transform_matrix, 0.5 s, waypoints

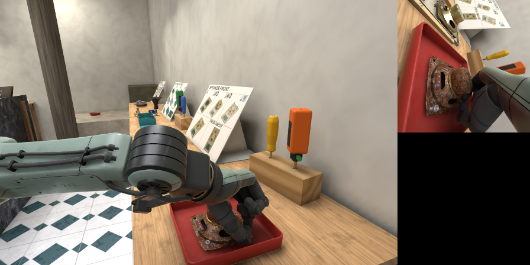R 615 33 17, 50 -12 -86, 41 91 11, 0, tips 22 45 129, 25 66 131, 8 52 84, -13 49 75. Base. Camera 514 -307 310, 1 97 -26, 100 -2 -4
matrix: -0.766 0.410 0.496 0.615 0.406 0.906 -0.122 0.033 -0.499 0.108 -0.860 0.017; gripper: 0.000; thumb: 0.022 0.045 0.129; index: 0.025 0.066 0.131; middle: 0.008 0.052 0.084; ring: -0.013 0.049 0.075
base: 0.000 0.000 0.000

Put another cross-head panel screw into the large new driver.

matrix: -0.766 0.410 0.496 0.615 0.406 0.906 -0.122 0.033 -0.499 0.108 -0.860 0.027; thumb: 0.023 0.052 0.126; index: 0.026 0.060 0.128; middle: 0.008 0.052 0.077; ring: -0.013 0.050 0.069
